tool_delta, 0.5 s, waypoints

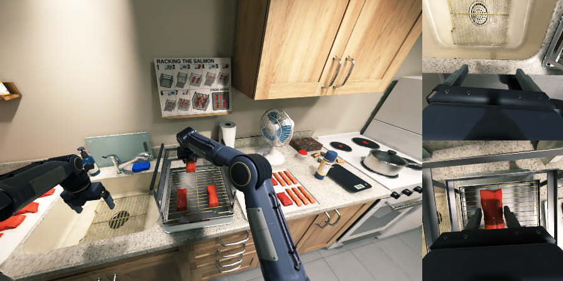R -115 508 598, -6 91 40, 99 0 15, 50. L -463 530 334, 0 100 1, 99 0 14, 110. Base. Head -8 32. Camera 888, 0 53 85, 100 0 0

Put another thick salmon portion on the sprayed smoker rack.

R479444577501501496494 L500501500 B500500500 E499500
